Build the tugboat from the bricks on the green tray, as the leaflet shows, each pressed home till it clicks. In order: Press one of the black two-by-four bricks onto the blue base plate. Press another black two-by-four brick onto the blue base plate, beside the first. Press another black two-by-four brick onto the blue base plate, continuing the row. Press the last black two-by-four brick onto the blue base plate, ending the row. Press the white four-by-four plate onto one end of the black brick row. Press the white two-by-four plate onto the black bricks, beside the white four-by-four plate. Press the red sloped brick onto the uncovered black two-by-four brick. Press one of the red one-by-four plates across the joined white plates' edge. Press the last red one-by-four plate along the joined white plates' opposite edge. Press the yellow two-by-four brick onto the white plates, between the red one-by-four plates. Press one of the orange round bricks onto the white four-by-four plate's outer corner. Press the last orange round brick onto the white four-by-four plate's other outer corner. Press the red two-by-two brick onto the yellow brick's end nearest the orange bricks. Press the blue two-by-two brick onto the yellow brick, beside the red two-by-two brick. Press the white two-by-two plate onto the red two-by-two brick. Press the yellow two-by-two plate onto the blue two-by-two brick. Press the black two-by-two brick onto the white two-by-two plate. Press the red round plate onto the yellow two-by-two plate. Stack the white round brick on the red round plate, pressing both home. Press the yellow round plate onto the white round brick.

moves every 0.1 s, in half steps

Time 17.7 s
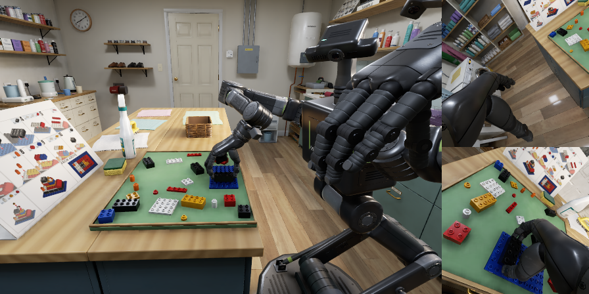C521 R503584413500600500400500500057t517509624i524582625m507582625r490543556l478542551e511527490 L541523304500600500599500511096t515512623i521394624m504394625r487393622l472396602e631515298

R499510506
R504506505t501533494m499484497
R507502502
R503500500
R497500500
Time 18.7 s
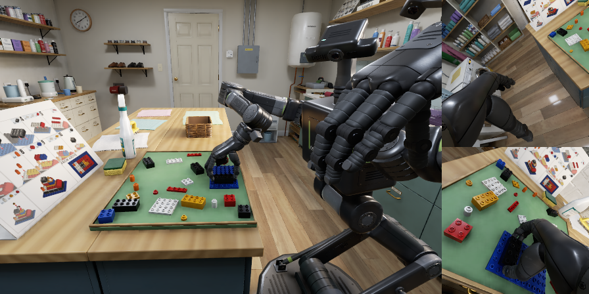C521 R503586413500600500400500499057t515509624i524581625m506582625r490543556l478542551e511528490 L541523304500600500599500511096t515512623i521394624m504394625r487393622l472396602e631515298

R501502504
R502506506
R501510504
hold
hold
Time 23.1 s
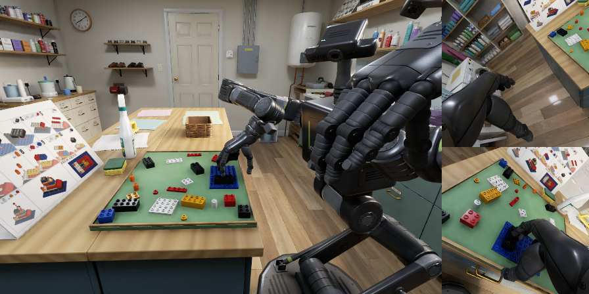C521 R513581414503600500400503499071t515504624i526589626m505590626r490541566l479540559e511524489 L541523304500600500599500511096t515512623i521394624m504394625r487393622l472396602e631515298

R457478520499516498500i498500499
R433480532500524500500
R415484542500530500500
R397486549498536501500
R386490553500540503500
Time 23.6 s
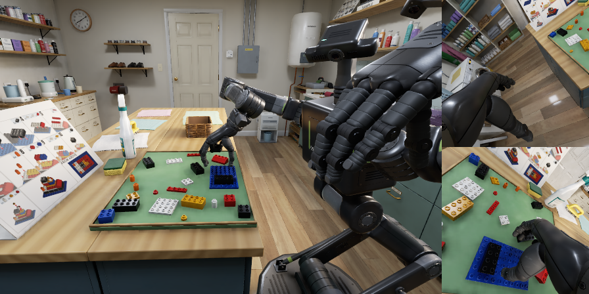C521 R496576421504600499402504520070t515504624i524589625m506590625r490541566l479540559e513524496 L541522304500600500599500511096t515512623i521394624m504394625r487393622l472396602e631515298

R381494557501542502500
R378498557501542502500
R377500558500544503500
R377502558501544504500
R377502558501544504500
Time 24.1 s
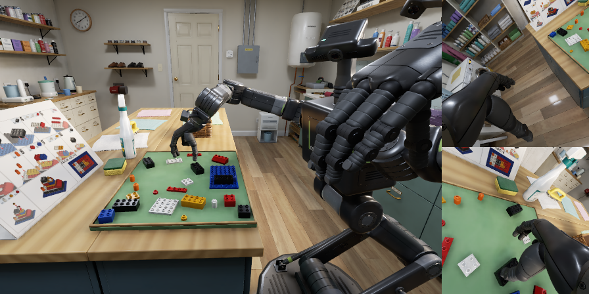C521 R465576434503600499416503554070t515504624i524589625m506590625r490541566l479540559e512526496 L541523304500600500599500511096t515512623i521394624m504394625r487393622l472396602e631515298

R378504557503542503500
R383506553503540503500
R392508548503538503500
R409508541500532503500
R426510536500526503500
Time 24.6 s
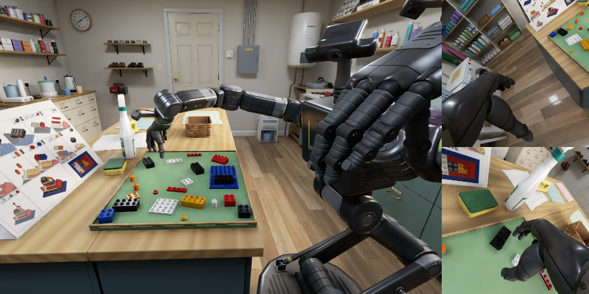C521 R437578446502600499439502579070t515504624i524589625m506590625r490541566l479540559e509531482 L541523304500600500599500511096t515512623i521394624m504394625r487393622l472396602e631515298

R445508525501520504500
R463510515503514503500
R481506508
R493502504500502503500
hold
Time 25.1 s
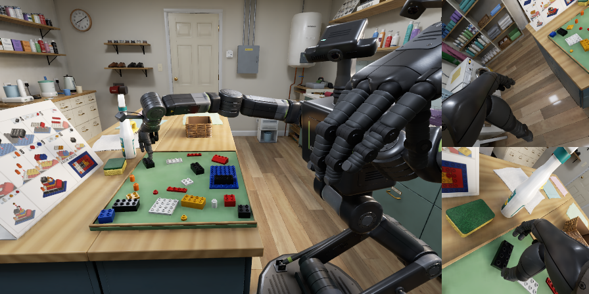C521 R428580450501600500447501585070t515504624i524589625m506590625r490541566l479540559e509534471 L541523304500600500599500511096t515512623i521394624m504394625r487393622l472396602e631515298

R501500502
R503500503500500500500
R501502502
R503514497
R505526496501500502500
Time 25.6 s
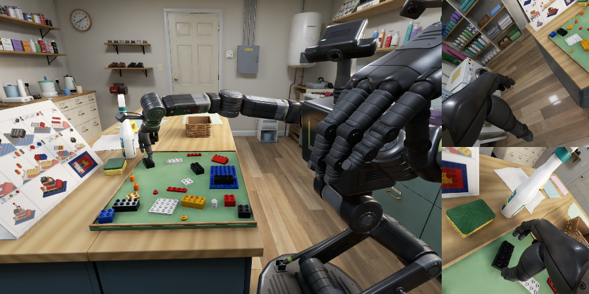C521 R428581450500600499447501585070t515504624i524589625m506590625r490541566l479540559e509535471 L541523304500600500599500511096t515512623i521394624m504394625r487393622l472396602e631515298

R504534499
R503530500
R501526502
R501518502
hold
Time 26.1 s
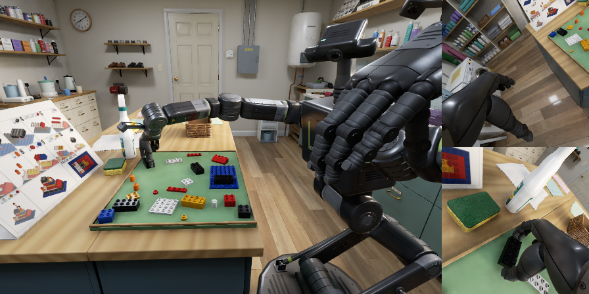C521 R428588449500600500447500585070t515504624i524589625m506590625r490541566l479540559e509538472 L541523304500600500599500511096t515512623i521394624m504394625r487393622l472396602e631515298

hold
hold
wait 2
R504498502
hold
hold
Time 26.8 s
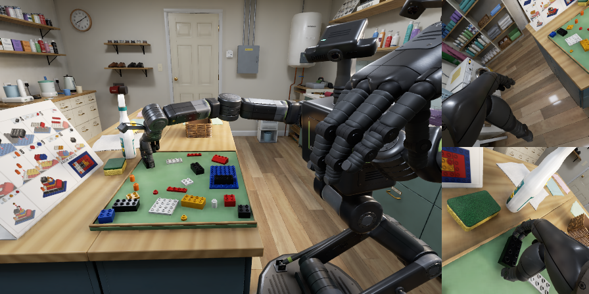C521 R429589449500600500447500585070t515504624i524589625m506590625r490541566l479540559e509538472 L541523304500600500599500511096t515512623i521394624m504394625r487393622l472396602e631515298

hold
R501496502t500503500i500497500m500497500
Rt500505500i500495500m500495500
R501496502i500495500m500495500
Rt499505500i500495500m500495500
Rt499500500i500495500m500495500
Rt500505500i500498500m500498500
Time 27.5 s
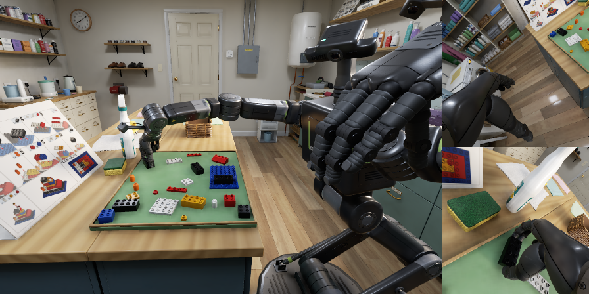C521 R428588449500600500447500585061t515507624i524583625m506584625r490541566l479540559e509538472 L541523304500600500599500511096t515512623i521394624m504394625r487393622l472396602e631515298

Rt501518499i499493500m500493499r500500497l500500498
Rt502531496i499488499m500489498
Rt503533494i499485498m500486496r500500497l500500497
Rt502533493i499482498m500483496r500500497
Rr500500497l501501498
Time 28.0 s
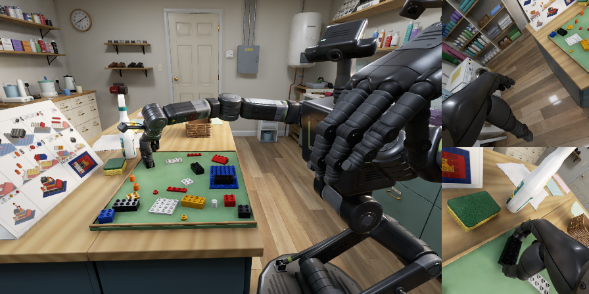C521 R428588449500600500447500585058t515510625i524583625m506583625r490541563l479540556e509538472 L541523304500600500599500511096t515512623i521394624m504394625r487393622l472396602e631515298

Rr500500497l501501498
Rr500500497l500501498
hold
Rr500501497l500500498
hold
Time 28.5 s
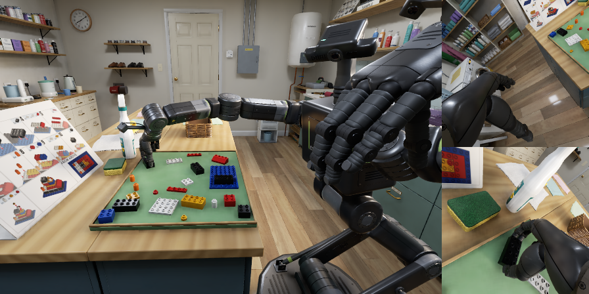C521 R428588449500600500447500585057t515510624i524583625m506583625r490541558l479541553e509538472 L541523304500600500599500511096t515512623i521394624m504394625r487393622l472396602e631515298

Rt503533494i498483498l500501498
Rr499501499
R504496502
R510488500500496500500
R520480496500492500500
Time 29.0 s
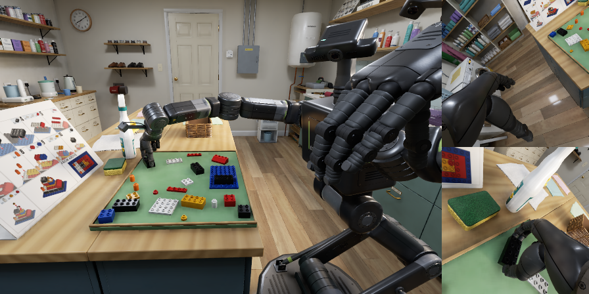C521 R429587449500600500446500584058t516510625i524583625m506583625r490542557l478542552e509538473 L541523304500600500599500511096t515512623i521394624m504394625r487393622l472396602e631515298

R538474487500486500500
R559474480500478500500
R581472472500468500500
R600472467499462498500
R616470458499456498500
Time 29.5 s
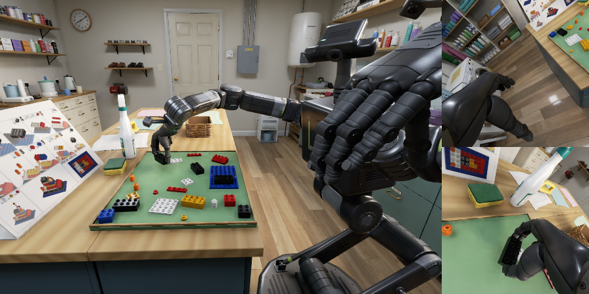C521 R447581443499600500427499569058t516510625i524583625m506583625r490542557l478542552e510531490 L541523304500600500599500511096t515512623i521394624m504394625r487393622l472396602e631515298

R625472454499452498500
R629476453500448497500
R632482453500448497500
R631488451500448497500
R629492453499448498500
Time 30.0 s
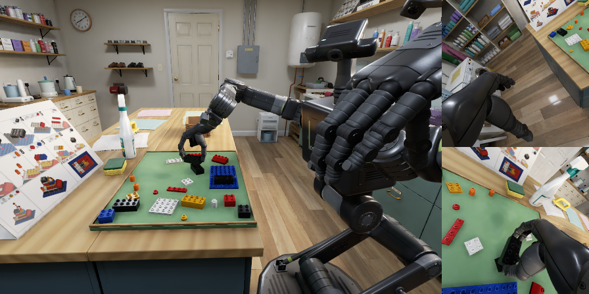C521 R479577431499600500405499532058t516510625i524583625m506583625r490542557l478542552e514525501 L541523304500600500599500511096t515512623i521394624m504394625r487393622l472396602e631515298

R621500455500452497500
R610508461500456497500
R590516467500464497500
R568524475499472498500
R540526485499484498500
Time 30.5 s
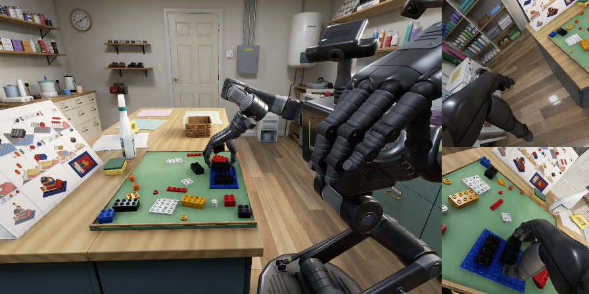C521 R502580423499600500400499501058t516510625i524583625m506583625r490542557l478542552e514525501 L541523304500600500599500511096t515512623i521394624m504394625r487393622l472396602e631515298

R521524493499492498500
R507516499
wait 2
R501498502
hold
R500502500
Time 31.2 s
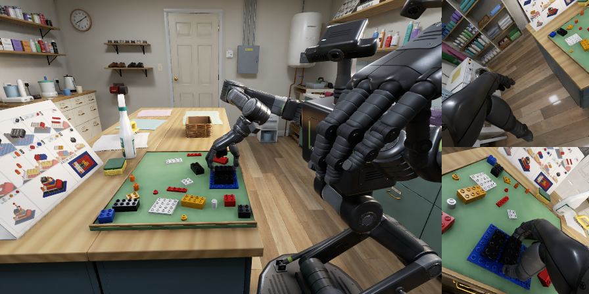C521 R503583422500600500400500499058t516510625i524583625m506583625r490542557l478542552e513527501 L541523304500600500599500511096t515512623i521394624m504394625r487393622l472396602e631515298

R500508497500498500500
R500512497e498502491
R500512497e498500491
R500508500
R497504500
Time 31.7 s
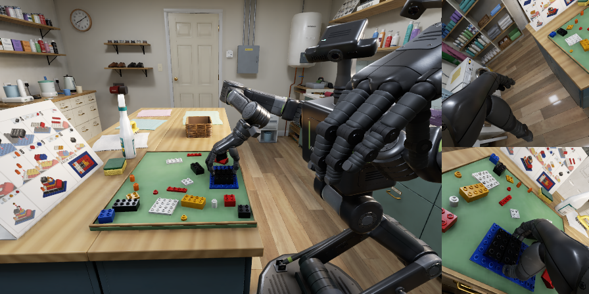C521 R503586421500600500400500498058t516510625i524583625m506583625r490542557l478542552e513527499 L541523304500600500599500511096t515512623i521394624m504394625r487393622l472396602e631515298

R497500500
R503500500
R504500499
R500500497
hold
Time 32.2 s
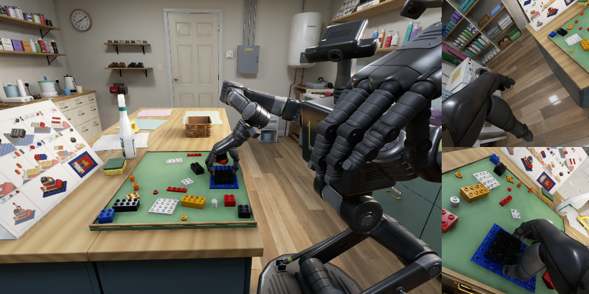C521 R503586421500600500400500498058t516510625i524583625m506583625r490542557l478542552e513528499 L541523304500600500599500511096t515512623i521394624m504394625r487393622l472396602e631515298

R503500497
R506500501
R503502503
R499504506
R499508506
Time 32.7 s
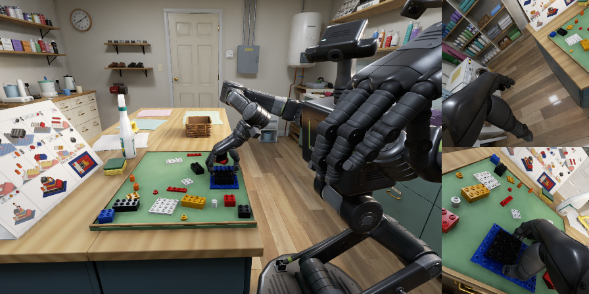C521 R503586421500600500400500498058t516510625i524583625m506583625r490542557l478542552e512528499 L541523304500600500599500511096t515512623i521394624m504394625r487393622l472396602e631515298

hold
R500508503
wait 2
R500504503t501517498i499491499m500492499
R500500503t501500500i500499500m500499500
R500494503t500499500i500501500m500501500
R501484504t500499500i500502500m500502500
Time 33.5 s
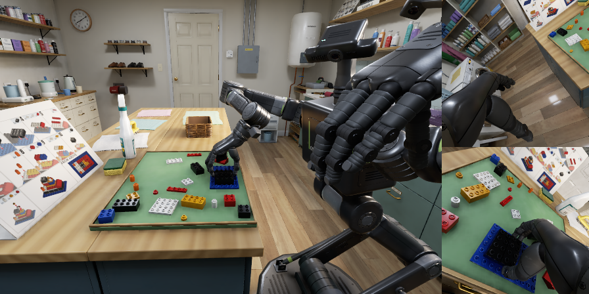C521 R503586421500600500400500498062t516507624i524584625m506584625r490542557l478542552e512528499 L541523304500600500599500511096t515512623i521394624m504394625r487393622l472396602e631515298

R501476504t500499500i500502500m500502500
R504470502t500498500i500503500m500503500
R520476502500500497500t500494500i500505500m500505500r500500502l500498502
R538484502t499496500i500503500m500503500r500498506l500499503
R552494504501500494500t499499500l501498505
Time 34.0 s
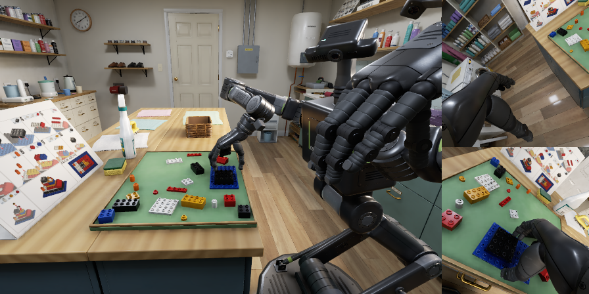C521 R508581421501600500400501498071t516503625i524589625m506589625r490541561l478540554e513525499 L541523304500600500599500511096t515512623i521394624m504394625r487393622l472396602e631515298

R552500504501500494500r500500503
R535508502r500500502l500500503
R514514501r500500502l500500502
R503518503499500498500r500499503
R501518504496500498500r500500502l501500501
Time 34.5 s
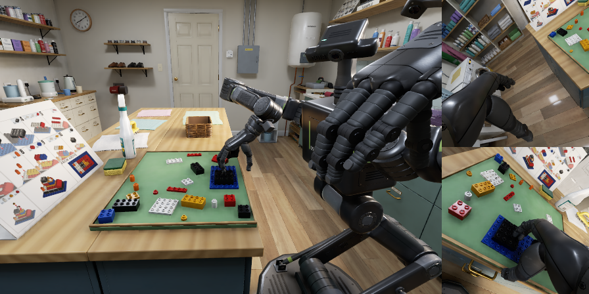C521 R514582421503600499400503498070t515504624i524588625m506589625r490540565l478539558e513525497 L541523304500600500599500511096t515512623i521394624m504394625r487393622l472396602e631515298

R501524507490500498500i500501500r500500502l501500501
R499528508487500497500m500501501
R499532511485500494500
R500534510486500493500
R501532504502500490500
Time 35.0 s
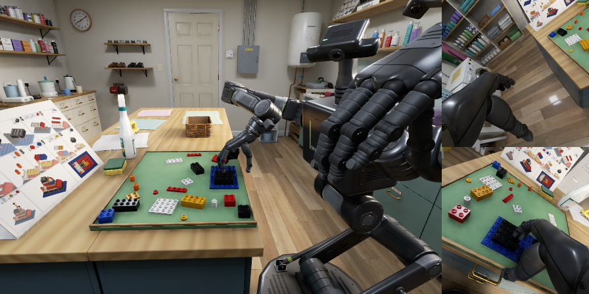C521 R514584422499599488400499498069t515504624i524587625m507588623r490540566l479539559e513528503 L542522305500600500599500511096t515512623i521394624m504394625r487393622l472396602e631515298

R501532494522500489500i499503501m499503503
R500530487537500488500
R500530487537500488500
R500532497515498487500i501504500m500504502
R499532508490498488500m501504502
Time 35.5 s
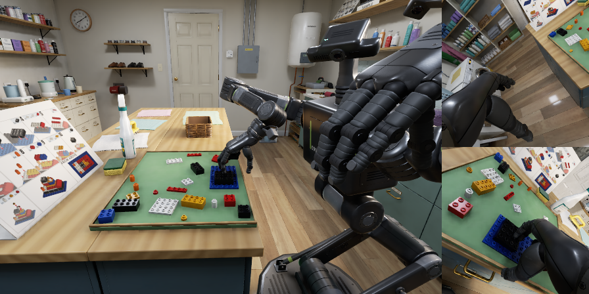C521 R514584420498600506400498499069t515504624i521588625m505588625r490540566l479539559e512524491 L542523304500600500599500511096t515512623i521394624m504394625r487393622l472396602e631515298

R500532513484498487500i502505500
Ri503505500m502505502
Ri503505500
hold
Ri503505500
R498524504m500505502
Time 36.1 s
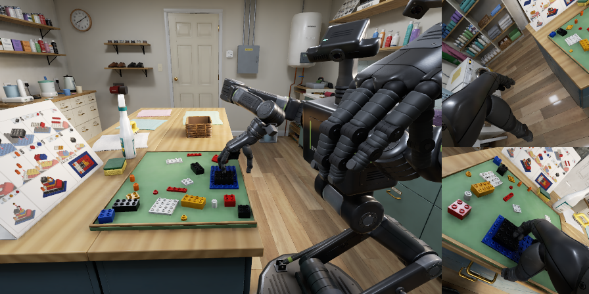C521 R514584421498600500400498499069t515504624i523588625m507588625r490540566l479539559e512526495 L542523304500600500599500511096t515512623i521394624m504394625r487393622l472396602e631515298

R498514504i503506500m500506502
R497504503
R498494501
R495486504498502491500
R489480506498506494500m499504501
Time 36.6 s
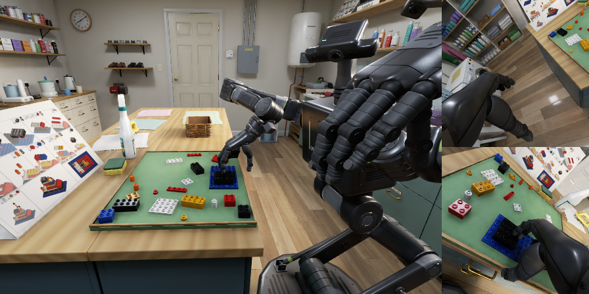C521 R514582421502600500400502499074t515504624i526592626m507593627r490540566l479539559e513525496 L541523304500600500599500511096t515512623i521394624m504394625r487393622l472396602e631515298

R482480510499516496500i500501500m499499500
R473482514502524499500i498497500m500496499
R461484519500536500500i498496500m500496498e507472496
R451486525501544502500e512460495
R442490530501552502500i499498500e515450490
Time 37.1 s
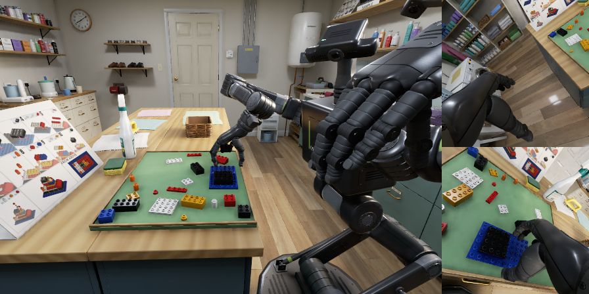C521 R506578425503600499403503523071t515504624i524590625m506590625r490540566l479539559e514520497 L541522304500600500599500511096t515512623i521394624m504394625r487393622l472396602e631514298

R437494534501558502500e514454483
R433496535500562503500e515454477
R431498536500564503500e508470472
R433498535503562503500e506474466
R439502533501556502500e501486470
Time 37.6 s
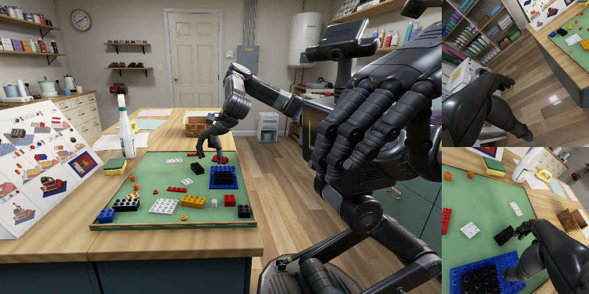C521 R489577432502600499427502568070t515504624i523589625m506590625r490540566l479539559e517510492 L541523304500600500599500511096t515512623i521394624m504394625r487393622l472396602e631515298

R448504528501548502500
R457506523501540502500e494504474
R470510517503530500500e497500474
R479510512501520502500e501494479
R488508507501512502500e501494486
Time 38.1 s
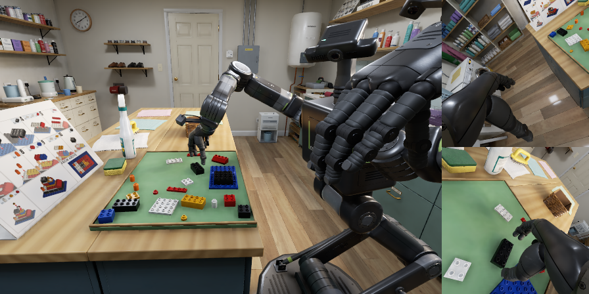C521 R479579437501600500452501588070t515504624i523589625m506590625r490540566l479539559e517510486 L541523304500600500599500511096t515512623i521394624m504394625r487393622l472396602e631515298

hold
hold
hold
hold
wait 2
R501512502
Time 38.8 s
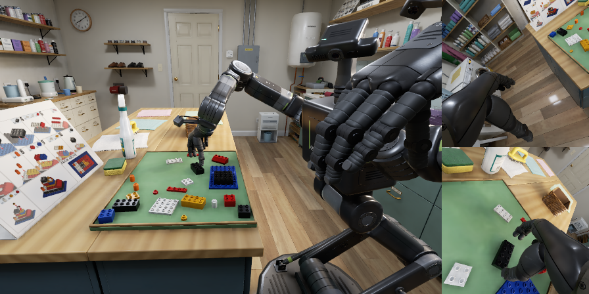C521 R478580437500600500454500589070t515504624i523589625m506590625r490540566l479539559e517509485 L541523304500600500599500511096t515512623i521394624m504394625r487393622l472396602e631514298

R500526500
R502536499
R501532502
R503524503
R501516502
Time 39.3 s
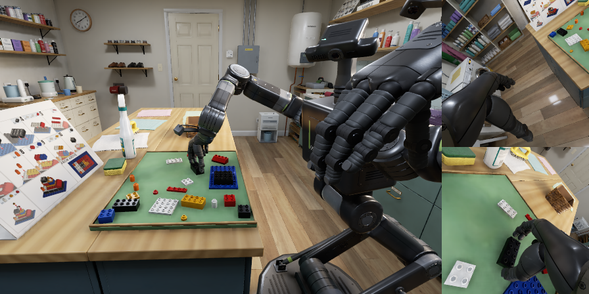C521 R478587437500600500454500589070t515504624i523589625m506590625r490540566l479539559e515513484 L541523304500600500599500511096t515512623i521394624m504394625r487393622l472396602e631515298

R501508502
hold
hold
Rt500502500i500497500m500497500
Rt500504500i500495500m500495500
Rt500504500i500495500m500495500
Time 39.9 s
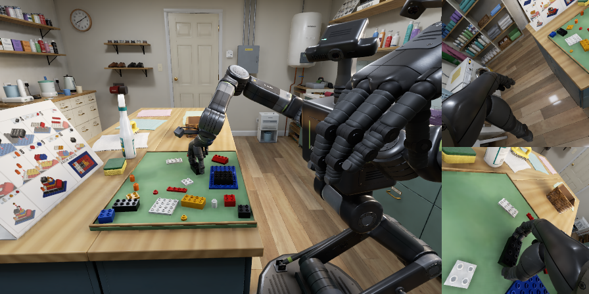C521 R478588437500600500454500589064t515506624i523585625m506586625r490540566l479539559e515514484 L541523304500600500599500511096t515512623i521394624m504394625r487393622l472396602e631514298

Rt500504500i500495500m500495500
Rt500504500i500495500m500495500
Rt500499500i501500500m500499500
Rt500512500i500495500m500496500r500500499
Rt501525497i499490499m500490498r500500497l500500497
Rt502534494i499484498m500485496
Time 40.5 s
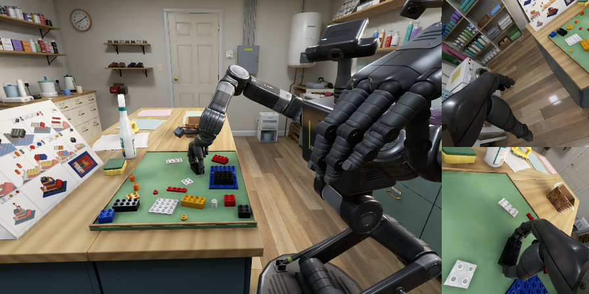C521 R478588437500600500454500589058t515510625i524583625m506583625r490540564l479540557e515514484 L541523304500600500599500511096t515512623i521394624m504394625r487393622l472396602e631514298

Rr500500497
Rt502533494i499482498m499482496r500500497l501501498
Rm499483496l501501498
Rr500500497l501501498
Rt503533493l500500498
R504494502498498501500r500501497l500500498
